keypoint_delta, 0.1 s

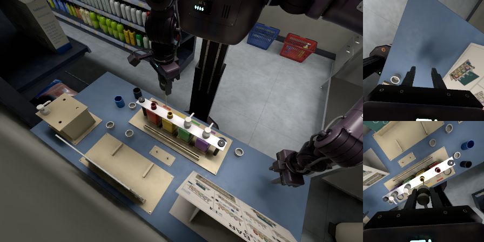R -39 426 409, 0 100 0, -55 0 84, 32. L 384 622 160, -1 100 0, -14 0 -99, 41. Base. Camera 719, 4 84 54, 100 -4 0

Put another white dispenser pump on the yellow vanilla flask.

R514509498485501528513500471 L500500500 B500500500
